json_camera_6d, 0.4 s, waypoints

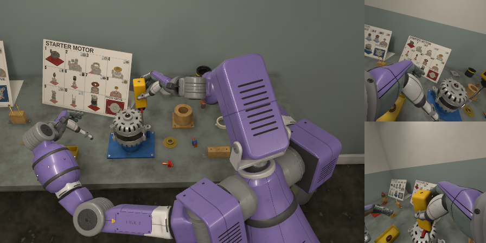R -143 -99 1205, -74 50 44, -29 -84 46, 33, tips 28 29 126, 21 80 127, 3 75 128, -12 71 123. L -347 14 1222, 61 25 75, 47 65 -59, 96, tips 15 13 123, 21 -105 124, 4 -107 125, -13 -107 122. Base. Camera 1151, 2 -68 -73
{"right": {"position": [-0.143, -0.099, 1.205], "rotation": [-0.601, -0.211, -0.771, -0.294, -0.838, 0.459], "gripper": 0.033, "thumb": [0.028, 0.029, 0.126], "index": [0.021, 0.080, 0.127], "middle": [0.003, 0.075, 0.128], "ring": [-0.012, 0.071, 0.123]}, "left": {"position": [-0.347, 0.014, 1.222], "rotation": [0.636, -0.719, -0.279, 0.474, 0.650, -0.594], "gripper": 0.096, "thumb": [0.015, 0.013, 0.123], "index": [0.021, -0.105, 0.124], "middle": [0.004, -0.107, 0.125], "ring": [-0.013, -0.107, 0.122]}, "base": [0.000, 0.000, 0.000]}

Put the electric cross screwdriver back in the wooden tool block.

{"right": {"position": [-0.144, -0.092, 1.214], "rotation": [-0.610, -0.217, -0.762, -0.280, -0.841, 0.464], "gripper": 0.018, "thumb": [0.021, 0.068, 0.110], "index": [0.021, 0.062, 0.124], "middle": [0.004, 0.062, 0.124], "ring": [-0.011, 0.060, 0.120]}, "left": {"position": [-0.346, 0.015, 1.222], "rotation": [0.636, -0.720, -0.279, 0.474, 0.650, -0.594], "gripper": 0.096, "thumb": [0.015, 0.013, 0.123], "index": [0.021, -0.105, 0.124], "middle": [0.004, -0.106, 0.125], "ring": [-0.013, -0.107, 0.121]}, "base": [0.000, 0.000, 0.000]}
